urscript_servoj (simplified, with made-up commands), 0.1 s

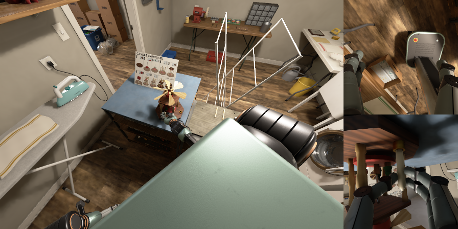R joints -14 5 95 -23 -23 -55, 533 -309 889, 86 -18 -48, 23 97 4, 9, tips 0 -13 146, 12 14 147, -12 13 147. L joints -35 5 138 2 -102 92, 225 256 924, 0 4 -100, -3 -100 -4, 126, tips 0 75 145, 12 -74 147, -12 -74 147. Torso joints 847. Base. Camera 108 -44 1598, 45 -35 -82, -61 -79 0
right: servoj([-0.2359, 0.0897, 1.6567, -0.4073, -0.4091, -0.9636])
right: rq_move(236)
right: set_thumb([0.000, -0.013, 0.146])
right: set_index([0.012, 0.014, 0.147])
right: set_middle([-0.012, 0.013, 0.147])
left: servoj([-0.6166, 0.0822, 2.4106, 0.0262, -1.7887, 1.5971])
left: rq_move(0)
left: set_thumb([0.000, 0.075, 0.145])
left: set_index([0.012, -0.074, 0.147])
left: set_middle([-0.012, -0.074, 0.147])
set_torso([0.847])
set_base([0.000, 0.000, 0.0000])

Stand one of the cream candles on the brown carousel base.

right: servoj([-0.2356, 0.0887, 1.6494, -0.4137, -0.4030, -0.9571])
right: rq_move(255)
right: set_thumb([0.000, -0.009, 0.144])
right: set_index([0.012, 0.011, 0.146])
right: set_middle([-0.012, 0.010, 0.146])
